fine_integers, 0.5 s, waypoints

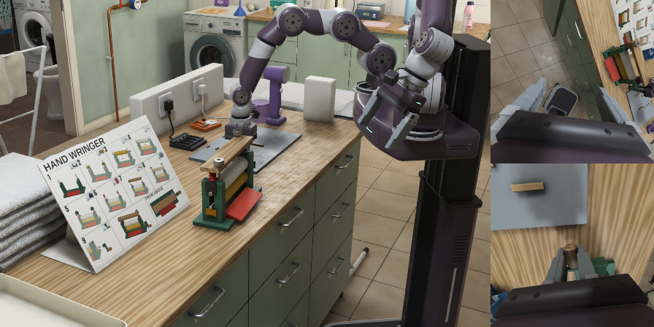R 491 -182 66, -1 0 -100, -89 46 1, 23. L 232 368 359, 44 -8 -89, 36 -90 26, 94. Base. Camera 674 1593 836, -10 -91 -40, -99 11 0
49079,-18224,6588,16342,-26802,-113,2292,23234,36842,35919,28293,6208,6395,9400,0,0,0

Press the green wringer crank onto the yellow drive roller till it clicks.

49758,-17034,6621,16354,-26810,-130,43,23234,36794,35934,28293,6206,6402,9400,0,1,2
